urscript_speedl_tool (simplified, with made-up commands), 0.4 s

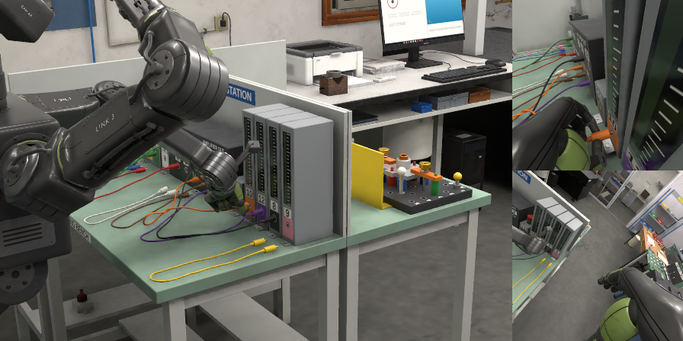R -138 270 1281, 0 100 0, 85 0 53, 96, tips 15 -12 123, 21 106 124, 4 106 125, -13 107 122, -28 104 102. L -53 676 1748, 43 85 29, 52 2 -85, 1, tips 16 -35 105, 18 -57 108, 7 -45 63, -10 -43 56, -22 -42 51. Base. Camera 710, -1 31 95, 100 3 0

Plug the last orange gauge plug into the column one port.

right: speedl(in_tool([0.001, -0.003, -0.001, 0.00, 0.00, 0.00]), a=5)
right: rq_move(0)
right: set_thumb([0.000, 0.000, 0.000])
right: set_index([0.000, 0.000, 0.000])
right: set_middle([0.000, 0.000, 0.000])
right: set_ring([0.000, 0.000, 0.000])
right: set_little([0.000, 0.000, 0.000])
left: speedl(in_tool([0.019, 0.001, 0.009, 0.00, 0.00, 0.00]), a=5)
left: rq_move(255)
left: set_thumb([0.000, 0.000, 0.000])
left: set_index([0.000, 0.003, -0.003])
left: set_middle([0.000, 0.000, 0.000])
left: set_ring([0.000, 0.000, 0.000])
left: set_little([0.000, 0.000, 0.000])
set_base([0.000, 0.000, 0.000])
